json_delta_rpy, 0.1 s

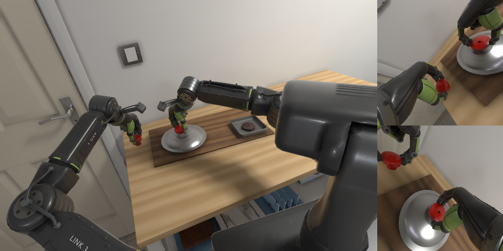R 622 106 73, 1 -3 -100, 94 35 0, 49, tips 15 13 124, 24 76 125, 6 77 125, -10 42 56, -22 42 51. L 598 283 92, 0 0 -100, -97 25 0, 32, tips 14 -22 124, 23 -69 125, 6 -69 125, -10 -43 56, -22 -42 51. Base. Camera -75 172 531, 83 -12 -55, -23 -96 -14

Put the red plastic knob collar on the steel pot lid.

{"right": {"position": {"x": 1.4, "y": -1.3, "z": -2.2}, "grip": 0.36}, "left": {"grip": 0.18}}
